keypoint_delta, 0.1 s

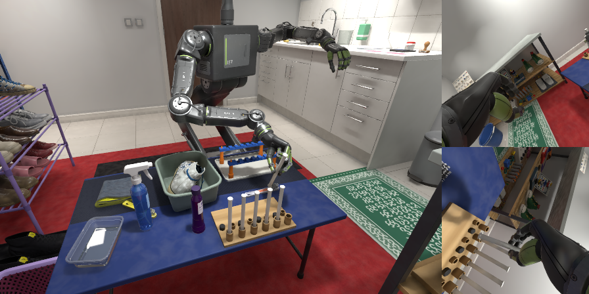R 198 446 662, -20 52 -83, 98 12 -15, 7, tips 14 33 124, 24 55 126, 6 55 125, -10 42 57, -22 41 52. L 584 184 1189, 11 92 -37, -24 39 89, 30, tips 15 -24 124, 21 -69 126, 4 -70 125, -13 -71 121, -27 -72 110. Base. Camera 631, 0 47 88, 100 0 0

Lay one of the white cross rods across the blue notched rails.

R477481535502538528489539533t501507498i499495499m499497499r500500500l500500500 L500500500499502504502498496t500500500i500500500m500500500l500500500 B500500500
